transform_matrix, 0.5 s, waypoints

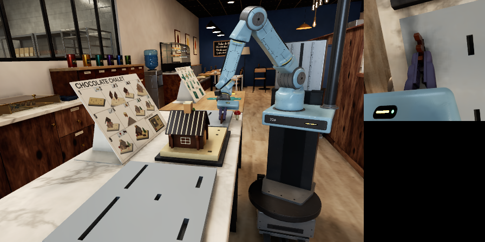R 462 -215 860, 62 21 -76, 36 -93 3, 7. Base. Camera 1379 256 1132, -76 -59 -27, -60 80 -5
matrix: 0.699 0.358 0.618 0.462 0.288 -0.933 0.214 -0.215 0.654 0.028 -0.756 0.860; gripper: 0.007
base: 0.000 0.000 0.000

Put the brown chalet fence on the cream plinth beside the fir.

matrix: 0.700 0.358 0.618 0.465 0.288 -0.933 0.214 -0.214 0.653 0.029 -0.756 0.879; gripper: 0.005
